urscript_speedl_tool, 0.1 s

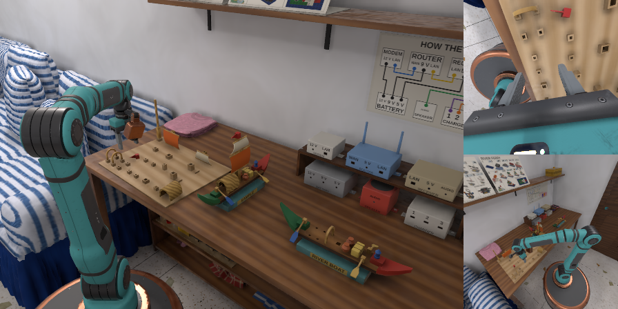R -427 690 1355, 1 100 0, 69 0 73, 62. Base. Camera 1609, 0 48 88, 100 1 0

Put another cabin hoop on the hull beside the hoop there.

speedl(in_tool([0.200, -0.021, 0.068, 0.00, 0.00, 0.00]), a=5)
rq_move(111)
set_base([0.000, 0.000, 0.00])
